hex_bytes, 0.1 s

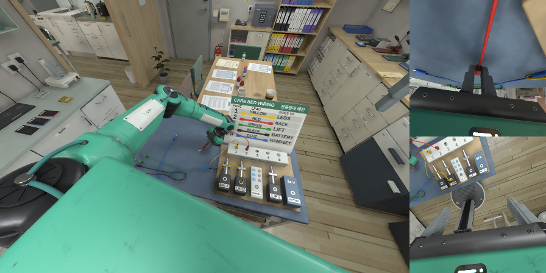R 380 158 173, 0 100 0, 91 0 -41, 110. L 2 716 469, -58 76 -27, 43 0 -91, 13. Base. Head 24 52. Camera 746, 0 79 61, 100 0 0

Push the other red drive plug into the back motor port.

80080080080080080000078083775E7F689080EFFC800800800800800
